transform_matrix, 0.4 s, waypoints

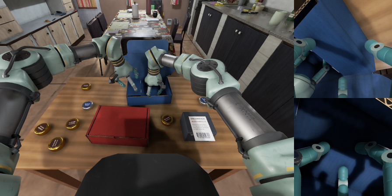R 642 -35 18, 1 -1 -100, -1 100 -1, 48, tips 0 -33 147, 27 15 147, -28 16 147. L 643 91 92, 15 -27 -95, 6 96 -27, 89, tips 0 47 147, 47 -30 147, -47 -28 147. Base. Head 0 45. Camera 106 1 518, 70 0 -71, 0 -100 0
right matrix: -1.000 -0.014 0.006 0.642 -0.014 1.000 -0.006 -0.035 -0.006 -0.006 -1.000 0.018; gripper: 0.048; thumb: 0.000 -0.033 0.147; index: 0.027 0.015 0.147; middle: -0.028 0.016 0.147
left matrix: -0.987 0.061 0.150 0.643 0.017 0.962 -0.274 0.091 -0.161 -0.268 -0.950 0.092; gripper: 0.089; thumb: 0.000 0.047 0.147; index: 0.047 -0.030 0.147; middle: -0.047 -0.028 0.147
base: 0.000 0.000 0.000
head: 0.001 0.785

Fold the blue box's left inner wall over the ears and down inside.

right matrix: -1.000 -0.017 0.002 0.642 -0.017 1.000 -0.004 -0.036 -0.002 -0.004 -1.000 0.009; gripper: 0.050; thumb: 0.000 -0.032 0.147; index: 0.031 0.018 0.148; middle: -0.027 0.016 0.148
left matrix: -0.996 -0.056 0.064 0.645 -0.068 0.977 -0.204 0.087 -0.051 -0.208 -0.977 0.072; gripper: 0.069; thumb: 0.000 0.045 0.147; index: 0.039 -0.023 0.147; middle: -0.039 -0.023 0.147
